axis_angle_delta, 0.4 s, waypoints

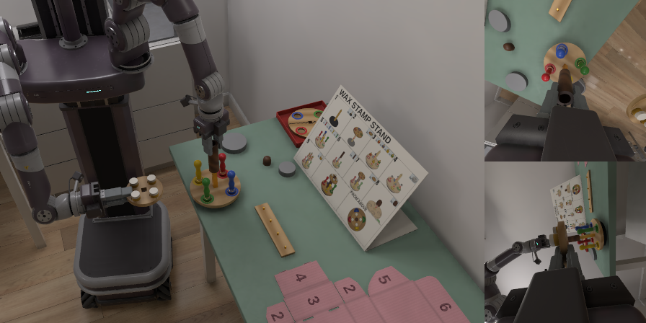R 449 164 168, -13 99 0, -1 0 -100, 11. L 327 409 205, 0 0 -100, 62 -78 0, 29. Base. Camera 1444 370 1279, -70 8 -71, 11 99 0

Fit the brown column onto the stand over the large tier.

right position: 0.0 0.0 0.0; rotation: -0.06 0.06 1.00 0.4; gripper: 0.0
left position: 0.0 0.1 -6.3; rotation: 0.51 -0.86 0.04 0.3; gripper: 1.9
base: 0.0 0.0 0.0
